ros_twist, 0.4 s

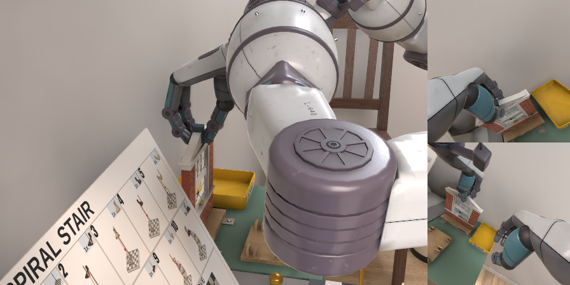R 633 -265 975, 0 0 -100, 100 0 0, 26, tips 22 34 153, 33 81 155, 9 82 154. L 767 -74 949, 7 -1 -100, -100 4 -7, 10, tips 22 -43 153, 34 -72 154, 10 -74 154. Camera 555 933 1336, 17 -91 -37, -98 -19 1

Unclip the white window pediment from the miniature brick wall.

right_twist: {linear: {x: 0.000, y: 0.000, z: 0.000}, angular: {x: 0.00, y: 0.00, z: 0.00}}
right_gripper: {position: 0.026}
right_thumb: {thumb_x: 0.000, thumb_y: 0.000, thumb_z: 0.000}
right_index: {index_x: 0.000, index_y: 0.000, index_z: 0.000}
right_middle: {middle_x: 0.000, middle_y: 0.000, middle_z: 0.000}
left_twist: {linear: {x: 0.000, y: 0.000, z: 0.060}, angular: {x: 0.00, y: 0.00, z: 0.00}}
left_gripper: {position: 0.000}
left_thumb: {thumb_x: 0.000, thumb_y: 0.000, thumb_z: 0.000}
left_index: {index_x: 0.000, index_y: 0.000, index_z: 0.000}
left_middle: {middle_x: 0.000, middle_y: 0.000, middle_z: 0.000}
